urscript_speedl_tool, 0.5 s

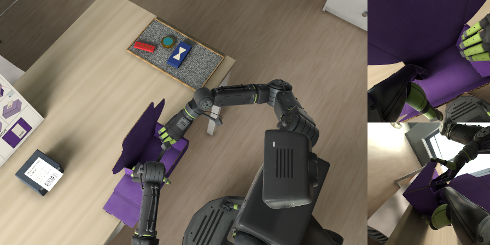R 4 1498 636, -43 90 10, -47 -13 -87, 19, tips 15 32 123, 21 67 126, 4 66 125, -13 63 122, -27 63 109. L -50 1489 473, 38 93 -4, 81 -35 -46, 96, tips 16 16 121, 21 -104 125, 5 -106 124, -16 -103 121, -28 -101 104. Base. Camera 2306, 4 91 42, 100 -4 0

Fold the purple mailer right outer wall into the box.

speedl(in_tool([-0.004, -0.004, -0.010, -0.25, -0.01, 0.12]), a=5) # right
rq_move(255) # right
set_thumb([0.001, 0.011, -0.004]) # right
set_index([0.000, -0.005, -0.001]) # right
set_middle([-0.001, -0.009, -0.003]) # right
set_ring([0.001, -0.005, -0.003]) # right
set_little([0.000, -0.005, -0.001]) # right
speedl(in_tool([0.000, 0.000, 0.000, 0.00, 0.00, 0.00]), a=5) # left
rq_move(0) # left
set_thumb([0.000, 0.000, 0.000]) # left
set_index([0.000, 0.000, 0.000]) # left
set_middle([0.000, 0.000, 0.000]) # left
set_ring([0.000, 0.000, 0.000]) # left
set_little([0.000, 0.000, 0.000]) # left
set_base([0.000, 0.000, 0.000])
